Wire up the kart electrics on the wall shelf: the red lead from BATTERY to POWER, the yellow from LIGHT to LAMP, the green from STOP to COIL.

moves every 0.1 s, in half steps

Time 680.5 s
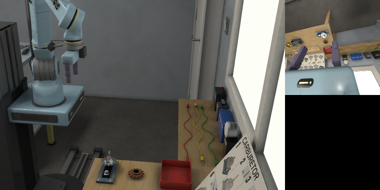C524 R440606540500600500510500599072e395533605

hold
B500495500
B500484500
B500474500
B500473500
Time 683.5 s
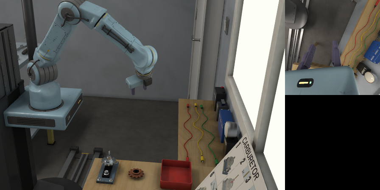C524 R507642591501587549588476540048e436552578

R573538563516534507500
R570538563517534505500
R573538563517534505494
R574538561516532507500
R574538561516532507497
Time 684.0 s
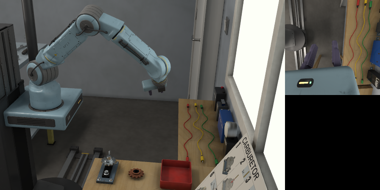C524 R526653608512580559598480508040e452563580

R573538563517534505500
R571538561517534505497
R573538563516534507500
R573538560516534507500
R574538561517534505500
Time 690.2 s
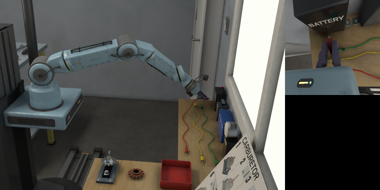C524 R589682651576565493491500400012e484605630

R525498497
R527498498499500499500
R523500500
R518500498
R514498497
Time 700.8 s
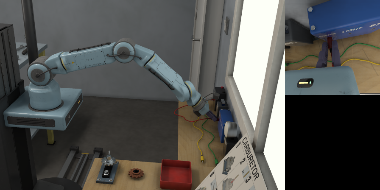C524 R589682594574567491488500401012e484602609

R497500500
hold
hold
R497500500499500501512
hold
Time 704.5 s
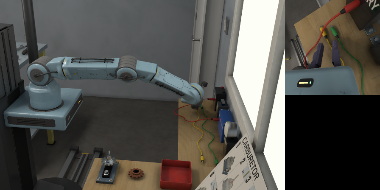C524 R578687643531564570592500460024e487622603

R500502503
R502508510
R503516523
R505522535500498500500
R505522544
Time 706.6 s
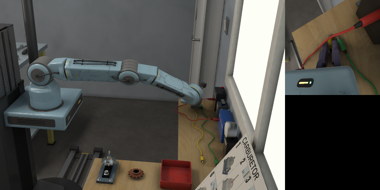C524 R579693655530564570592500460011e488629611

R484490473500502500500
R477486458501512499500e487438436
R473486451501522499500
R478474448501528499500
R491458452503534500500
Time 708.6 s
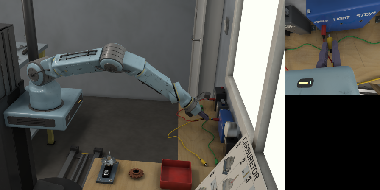C524 R579679589577564497496500400011e473600575

R507518456499516501500e506516500
R504514476e503514497
R501506490e501506499
hold
R499502501500500500500
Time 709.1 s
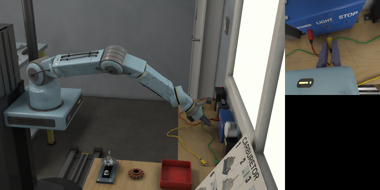C524 R580681582576565491489500401011e474602575

hold
R500500500
R503500500
R511500500
R521502501500502500500
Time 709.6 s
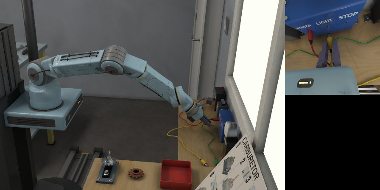C524 R581682582576565491489500401011e475603576

R525500500
R523500500
R520498497501500499500
R517500500
R516498498
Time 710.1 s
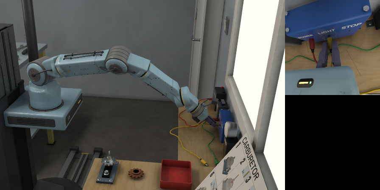C524 R586682582576565491488500401011e478605583

R518498498
R518498498
R518498498
hold
hold
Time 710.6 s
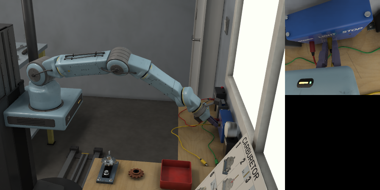C524 R588682582575565491488500401011e479607584

R504498499
R499498499
R497498500
hold
hold
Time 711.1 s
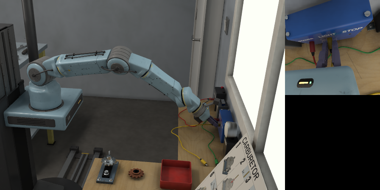C524 R588682582576565491488500401011e479606585

R497496500500500500513
hold
R499498501
hold
hold
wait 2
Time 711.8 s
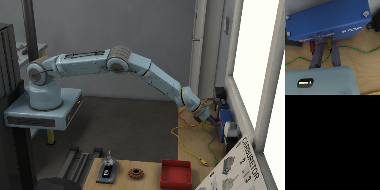C524 R588682582576565491488500401025e479605585

R500498500
R496488499
R487478493500502500500
R476478473500508503500
R466492452501514504500
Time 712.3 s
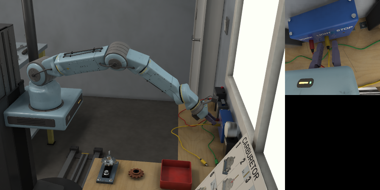C524 R584678578575565488484500401025e477601584

R460502438501522507500
R460508433503530508500e486484480
R460512433501534507500e488490480
R458514428501536504500e490492485
R458512431501534501500
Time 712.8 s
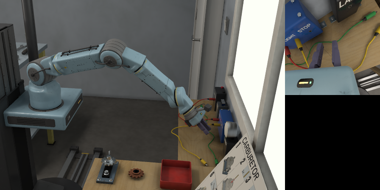C524 R573680560565569469456500410025e474597579

R458512431500534500500
R457512430499536499500
R460512433496534496500
R461510434494532494500
R461512437494530494500
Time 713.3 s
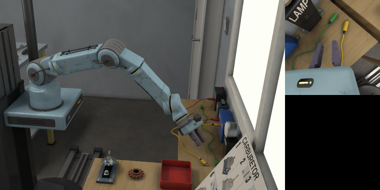C524 R562683541554566448431500428025e472596576

R468508449496522496500
R480506466
R490502485
R497502494500502500500
hold
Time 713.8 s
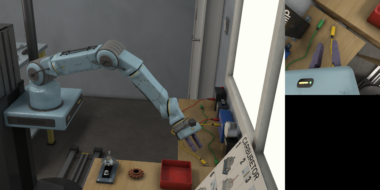C524 R558684535551564443425501433025e471596574

hold
R506506489
R513516479499498501500
R518524467
R519528463
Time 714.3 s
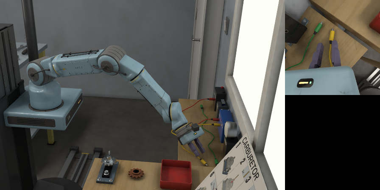C524 R561688530551565443426500433025e472602573

R515526467
R510520479
R506512489
R504508493
hold
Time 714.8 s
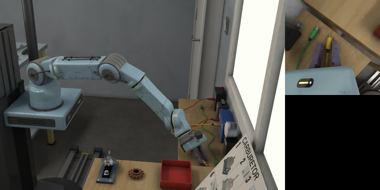C524 R563693525551565443426500433025e474609571

hold
R500500500499500499476
hold
R500500500500500500500
hold
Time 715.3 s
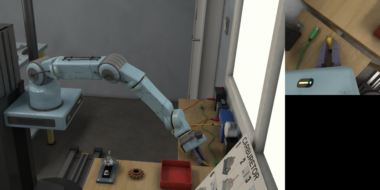C524 R563693525551564443426500433012e474609571

hold
hold
hold
hold
R499484501500496500500
R497470503499490499500
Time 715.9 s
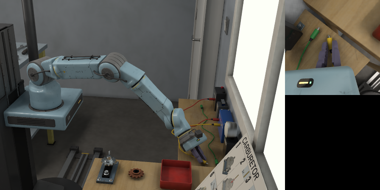C524 R563690525553564444427500431012e473608570

R503464508499476499500e480468480
R513470515499466499500
R519474521497462497500
R524480527499460499500
R527488527500460500500
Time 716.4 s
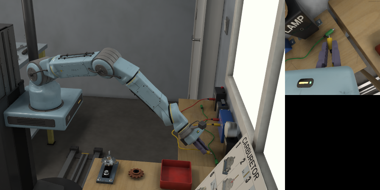C524 R567683531569562463453499412012e468602565

R530490529501460501500
R530492529501462501500
R529494531501462504500
R524498529501468504500
R519498527501478504500
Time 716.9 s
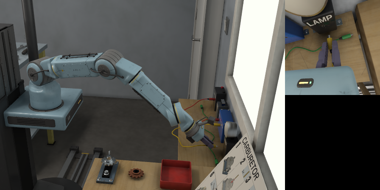C524 R575682539575565488484500401012e470604568

R509500514500488503500
R503500506500496500500
hold
hold
R511500497
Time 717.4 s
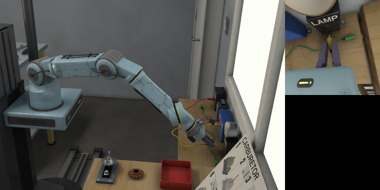C524 R576682540575565491487500401012e472605569

R523500497
R528500500
R525500500500498500500
R521500498
R517500500
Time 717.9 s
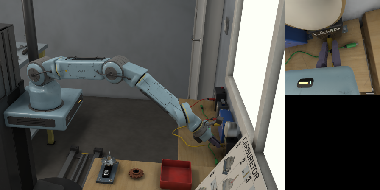C524 R582682539575566492488500401012e477612575

R516498498
R518498498
R518498498
R517498500
R511498500
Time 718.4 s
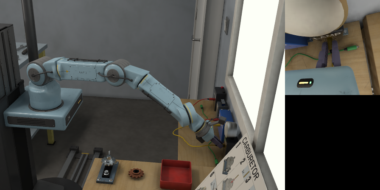C524 R584682539574566492489500401012e478616577

hold
R504498499
R500498500
R497498500
hold
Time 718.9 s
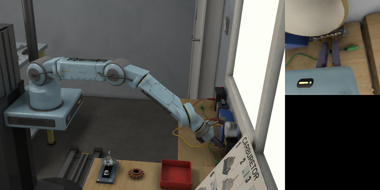C524 R584682539575565491488500401012e478615577

hold
R497498500500500500512
hold
hold
hold
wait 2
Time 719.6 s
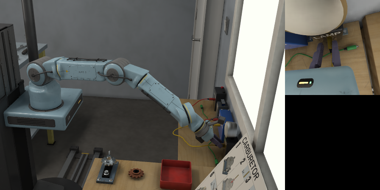C524 R584682539575565491488500401024e478615576

R494486500
R487474502500502500500
R479478507500514497500
R478498514499528493500
R480506520499536493500
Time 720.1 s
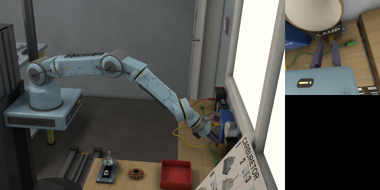C524 R580678541576563483478500402024e475605576

R483508520499538493497
R485510519497538494500
R483512514499538496500
R485510519499538499500
R486512520500540500500
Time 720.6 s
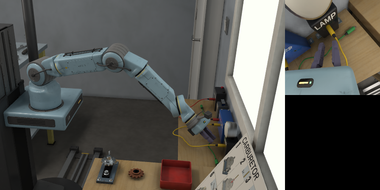C524 R576681546567560456445500416021e477601582

R487510519501540501500
R486510517503538503497
R486510517504538504500
R486512520504538504500
R487510519504530504500
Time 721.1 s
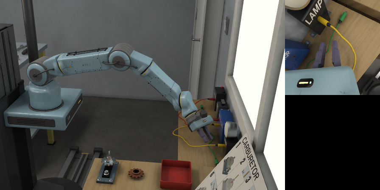C524 R572684550546562437419500441018e481605592

R487510516506522503500
R493506507
R500502503500504500500
hold
hold
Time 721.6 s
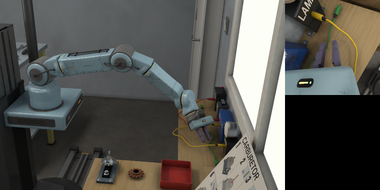C524 R570685553538564434413500450018e482607594

R507506490
R513514479
R518522467
R521524464499498501500
R518522470
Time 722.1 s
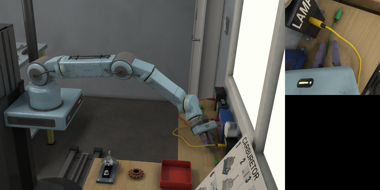C524 R573689547538564434413500450018e483616591

R514520480
R508512489
R504508493
hold
hold
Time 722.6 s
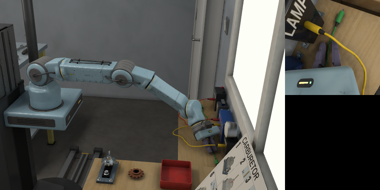C524 R576692543538564434414499450018e484622589

R500500500500500500482
hold
hold
hold
R499500499
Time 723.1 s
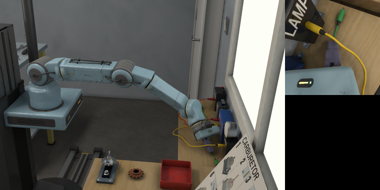C524 R576692543538564434414499450000e484622589

hold
hold
hold
R494498509
R487496521
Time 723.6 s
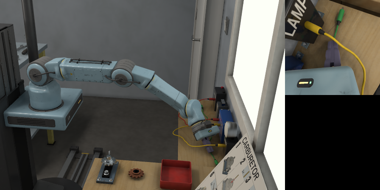C524 R575692544538564434414499450000e484621590

R479496541
R471496553
R468498553
R474498544
R482502530
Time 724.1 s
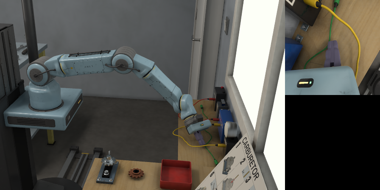C524 R568691556538564434414500449000e483608597

R490498518500502500526
R496490504
R500480497500500500500
R504478490
R506482486
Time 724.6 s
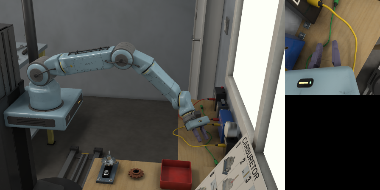C524 R567688557538564433414500450026e483605598

R504490487
hold
hold
hold
R499494496500500500490
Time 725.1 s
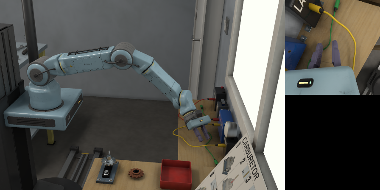C524 R568686556538564433413500450026e482604597

R497488492
R499490493
hold
hold
hold
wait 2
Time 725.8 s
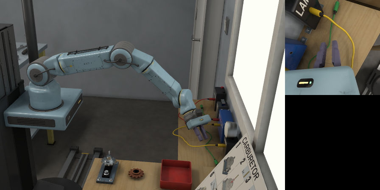C524 R567685555538564433413500450016e482603596

R504506487501500499500
R510514476
R515524464
R519526463
R517524469
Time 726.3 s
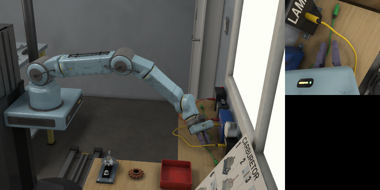C524 R570689548538565434413500450016e483611592

R511520477
R508512489
R504508496
R501502499
hold
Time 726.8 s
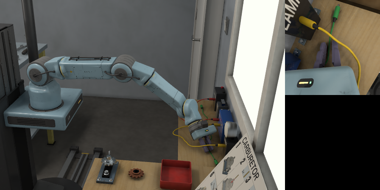C524 R572692545538565434413500450016e483617590

R500500500500500500484
hold
hold
hold
hold
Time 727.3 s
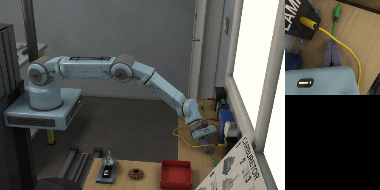C524 R572692545538564434413500450000e483616590

hold
R497498509
R492496523
R485496544
R482496558
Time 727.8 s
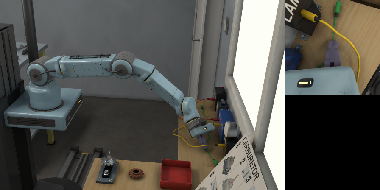C524 R570692550539564434413500450000e483612593

R482498555500500500500
R484500548
R488500533
R495498520500500500526
R500486503
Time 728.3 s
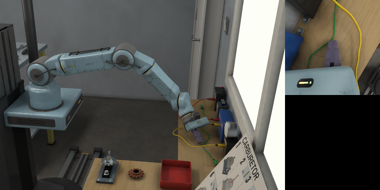C524 R567691561539564434414501450001e484606600

R504478490
R507478479
R508484474
R507490482
hold
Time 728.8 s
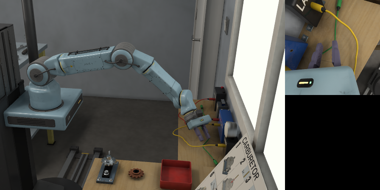C524 R569686556539564434414501450026e483605597

R500502500
hold
hold
R492498500
R484494502500500500488
R482492502
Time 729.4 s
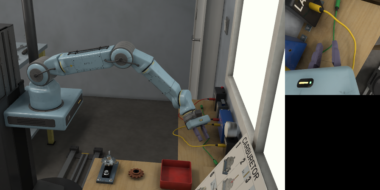C524 R567686556539564434414501450025e482603598

R483492500499500501500
R489496500
hold
hold
hold
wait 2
